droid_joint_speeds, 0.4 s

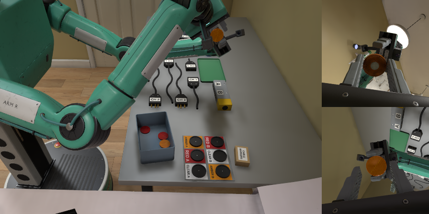R joints 82 18 -43 75 -106 81 120, 762 -32 400, 41 62 -67, -80 -10 -59, 48. L joints 63 -5 -4 41 -54 83 -26, 780 8 375, -10 -81 58, -55 53 65, 39. Torso joints 575. Camera 670 -718 711, -7 74 -67, 100 10 0

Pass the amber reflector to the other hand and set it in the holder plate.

[-0.03, -0.05, -0.04, -0.07, -0.04, -0.07, -0.03, 0.56, 0.00, 0.00, 0.00, 0.00, 0.00, 0.00, 0.00, 0.68, 0.000]
